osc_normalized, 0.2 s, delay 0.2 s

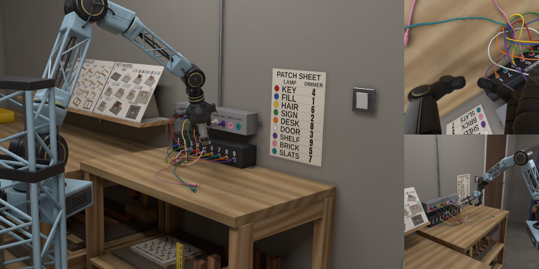R 678 -306 140, 33 -6 -94, 85 45 28, 23, tips 0 -24 158, 30 124 158, 0 22 160, -30 125 156. Base. Camera -1297 -1089 573, 91 37 -19, 38 -93 1

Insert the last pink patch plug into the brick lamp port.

[-0.301, -0.022, -0.084, -0.035, 0.091, -0.226, 0.70, 0.000, 0.000, 0.000, 0.000, 0.000, 0.000, 0.000, 0.000, 0.000, 0.000, 0.000, 0.000, 0.000, 0.000, 0.000]
